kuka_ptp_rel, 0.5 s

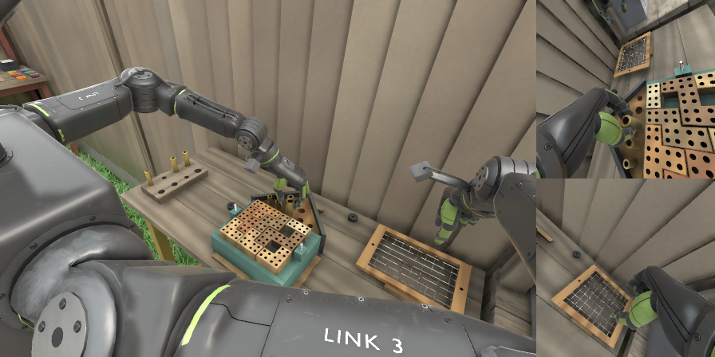R joints -48 114 36 87 104 -41 3, 541 -436 190, -1 0 -100, 99 16 -1, 24, tips 15 20 124, 15 74 126, 6 44 74, -10 40 66, -22 39 59. L joints 93 12 -106 86 83 -38 20, 498 -102 106, -1 -2 -100, -50 86 -1, 17, tips 15 -30 124, 24 -61 125, 6 -61 125, -10 -43 56, -22 -42 50. Torso joints 447. Base. Camera 35 -377 593, 63 48 -60, 61 -79 1

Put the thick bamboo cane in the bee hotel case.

R: GRIP(24.2)
L: PTP_REL {A1 -1.35, A2 -0.09, A3 -0.59, A4 -0.35, A5 -1.47, A6 0.94, A7 0.39}
L: GRIP(1.7)
